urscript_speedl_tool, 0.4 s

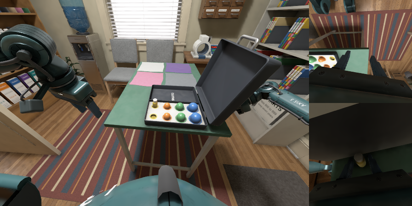R 324 379 393, -77 63 8, 11 0 99, 42. L -220 251 253, 5 98 17, -93 -1 36, 60. Base. Head 6 40. Camera 420, 0 65 76, 100 0 0

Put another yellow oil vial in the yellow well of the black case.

speedl(in_tool([0.000, 0.000, 0.001, 0.00, 0.00, 0.00]), a=5) # right
rq_move(164) # right
speedl(in_tool([0.000, 0.000, 0.000, 0.00, 0.00, 0.00]), a=5) # left
rq_move(117) # left
set_base([0.000, 0.000, 0.000])
set_head([0.00, 0.00])
